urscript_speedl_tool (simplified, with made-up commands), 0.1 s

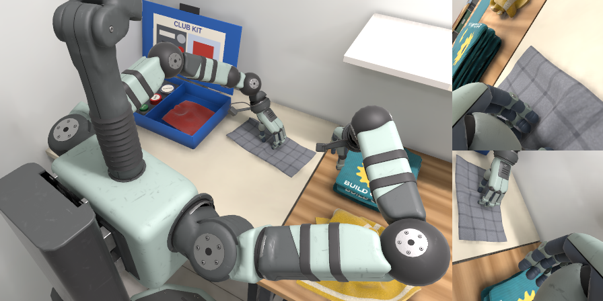R 261 659 639, 1 100 -1, 5 1 100, 39, tips 13 13 105, 18 65 106, 3 65 105, -11 65 102. L 129 840 885, 1 100 1, -74 0 67, 29, tips 13 -18 105, 18 -60 105, 4 -59 105, -11 -59 102. Base. Camera 853, -1 70 71, 100 1 0

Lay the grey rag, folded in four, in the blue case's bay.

right: speedl(in_tool([0.000, 0.000, 0.000, 0.00, 0.00, 0.00]), a=5)
right: rq_move(132)
right: set_thumb([0.000, 0.000, 0.000])
right: set_index([0.000, 0.000, 0.000])
right: set_middle([0.000, 0.000, 0.000])
right: set_ring([0.000, 0.000, 0.000])
left: speedl(in_tool([-0.001, -0.001, -0.006, 0.00, 0.00, 0.00]), a=5)
left: rq_move(194)
left: set_thumb([-0.001, -0.010, 0.000])
left: set_index([0.000, 0.012, 0.000])
left: set_middle([0.000, 0.014, 0.000])
left: set_ring([0.000, 0.014, 0.000])
set_base([0.000, 0.000, 0.00])
